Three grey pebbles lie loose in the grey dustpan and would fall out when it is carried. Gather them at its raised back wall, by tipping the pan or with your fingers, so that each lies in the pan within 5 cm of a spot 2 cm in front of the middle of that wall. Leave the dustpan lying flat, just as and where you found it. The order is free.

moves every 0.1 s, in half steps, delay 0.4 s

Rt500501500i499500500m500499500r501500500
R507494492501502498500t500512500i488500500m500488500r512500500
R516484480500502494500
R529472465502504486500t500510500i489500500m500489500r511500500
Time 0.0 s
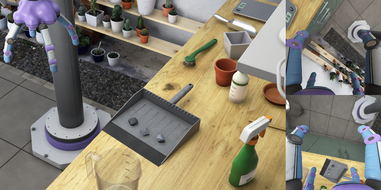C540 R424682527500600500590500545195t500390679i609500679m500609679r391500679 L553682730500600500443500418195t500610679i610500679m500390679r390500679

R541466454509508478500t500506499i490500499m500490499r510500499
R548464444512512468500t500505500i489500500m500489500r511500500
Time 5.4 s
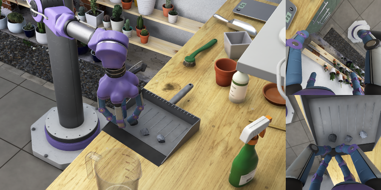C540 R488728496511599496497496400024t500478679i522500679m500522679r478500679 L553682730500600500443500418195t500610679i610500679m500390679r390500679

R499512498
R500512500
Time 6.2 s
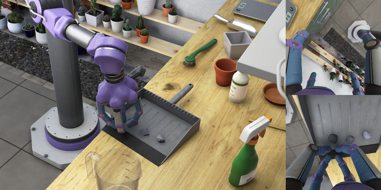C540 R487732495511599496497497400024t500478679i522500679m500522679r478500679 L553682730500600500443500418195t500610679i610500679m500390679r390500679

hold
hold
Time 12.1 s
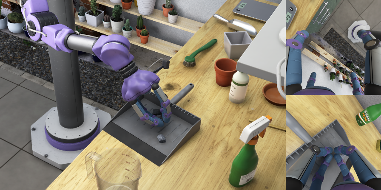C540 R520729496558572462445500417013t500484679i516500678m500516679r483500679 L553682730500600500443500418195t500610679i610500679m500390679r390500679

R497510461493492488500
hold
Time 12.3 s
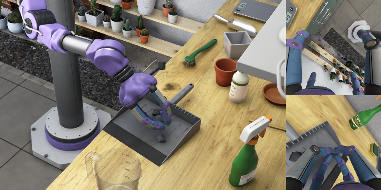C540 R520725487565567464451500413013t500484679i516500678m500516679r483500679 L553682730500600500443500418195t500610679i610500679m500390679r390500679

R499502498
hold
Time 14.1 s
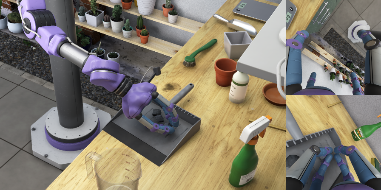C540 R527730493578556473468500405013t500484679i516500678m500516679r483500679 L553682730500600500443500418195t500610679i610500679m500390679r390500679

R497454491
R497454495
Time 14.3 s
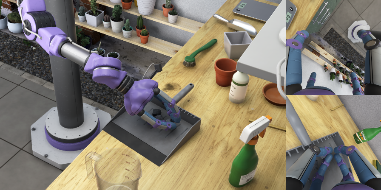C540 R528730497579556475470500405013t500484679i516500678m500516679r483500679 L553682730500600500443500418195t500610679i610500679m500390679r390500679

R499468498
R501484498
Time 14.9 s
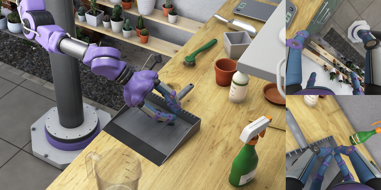C540 R528720495579556475470500404013t500484679i516500678m500516679r483500679 L553682730500600500443500418195t500610679i610500679m500390679r390500679

R497472503t500492500i509500500m500508500r492500500
R493446508t500495500i506500500m500506500r494500500
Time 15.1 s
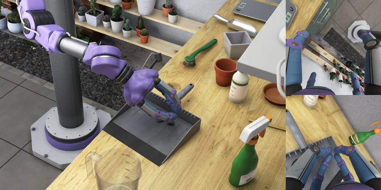C540 R528719495579556476470500404013t500484679i516500678m500516679r483500679 L553682730500600500443500418195t500610679i610500679m500390679r390500679

R488420513t500486500i515500500m500515500r486500500
R482410520t500494500i506500500m500507500r494500500
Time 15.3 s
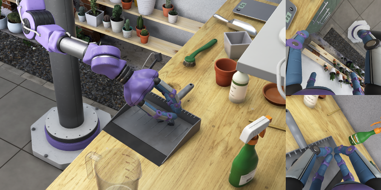C540 R528719495579556476471500404013t500483679i516500678m500516679r483500679 L553682730500600500443500418195t500610679i610500679m500390679r390500679

R476406524t500484500i516500500m500516500r484500500
R472410529t500495500i506500501m500506500r494500500
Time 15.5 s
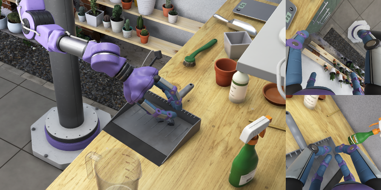C540 R527716496579556475470500404024t500478679i522500678m500521679r478500678 L553682730500600500443500418195t500610679i610500679m500390679r390500679

R470420529t500485500i516500500m500516500r484500500
R473436527t500478500i523500500m500523500r477500500
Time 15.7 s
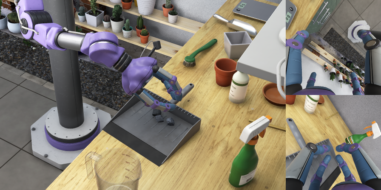C540 R526707497579556475470500405036t500472679i527500678m500527678r473500678 L553682730500600500443500418195t500610679i610500679m500390679r390500679

R479456521t500469500i533500500m500533500r466500500
R487472515t500463500i538500500m500538500r462500500
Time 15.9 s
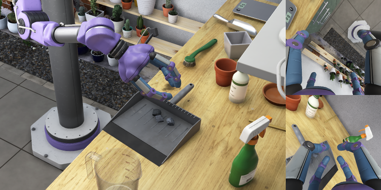C540 R523697500579556475470499405049t500465679i534500678m500534679r467500678 L553682730500600500443500418195t500610679i610500679m500390679r390500679

R493488508t500462500i540500500m500540500r460500500
Rt500462499i536500500m500537500r464500500
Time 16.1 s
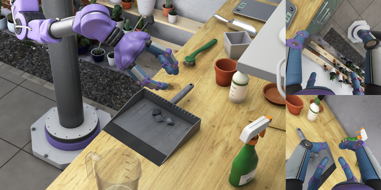C540 R520689503579556475470499405062t500459679i540500678m500540679r460500678 L553682730500600500443500418195t500610679i610500679m500390679r390500679

R500500500t500472500i530500500m500531500r470500500
Rt500486500i519500499m500519499r481500499
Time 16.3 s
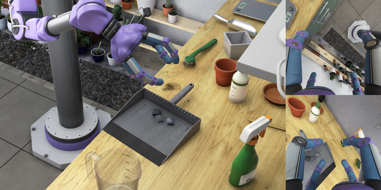C540 R518685505579556475470499405103t500438679i560500679m500560679r439500679 L553682730500600500443500418195t500610679i610500679m500390679r390500679

Rt500494500
Rt500496500
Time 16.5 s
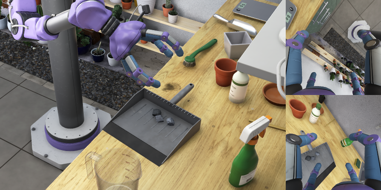C540 R517684506579556475470500404152t500413680i585500680m500585680r415500680 L553682730500600500443500418195t500610679i610500679m500390679r390500679

Rt500496499
Rt500499500
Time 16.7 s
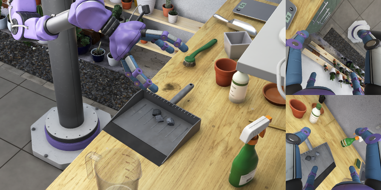C540 R517684506579556475470500404192t500394679i604500679m500605680r395500679 L553682730500600500443500418195t500610679i610500679m500390679r390500679

Rt500501500
hold
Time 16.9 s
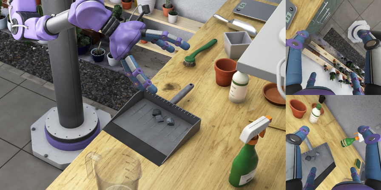C540 R517684506579556476471500404195t500392679i609500679m500609679r391500679 L553682730500600500443500418195t500610679i610500679m500390679r390500679

Rt500501500
hold
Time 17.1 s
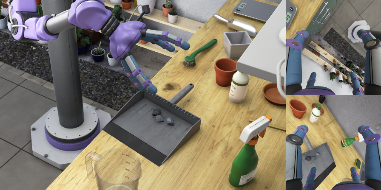C540 R517684506579556476471500404195t500389679i609500679m500610679r391500679 L553682730500600500443500418195t500610679i610500679m500390679r390500679

hold
hold
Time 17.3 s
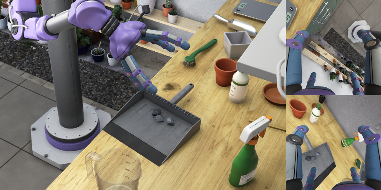C540 R517684506579556476471500404195t500390679i609500679m500610679r391500679 L553682730500600500443500418195t500610679i610500679m500390679r390500679

hold
hold
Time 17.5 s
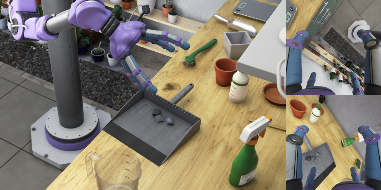C540 R517684506579556476471500404195t500390679i609500679m500610679r391500679 L553682730500600500443500418195t500610679i610500679m500390679r390500679

hold
hold
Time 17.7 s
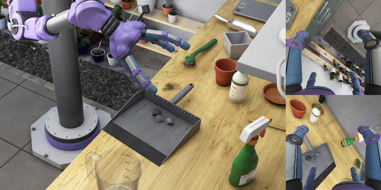C540 R517684506579556476471500404195t500390679i609500679m500610679r391500679 L553682730500600500443500418195t500610679i610500679m500390679r390500679

done
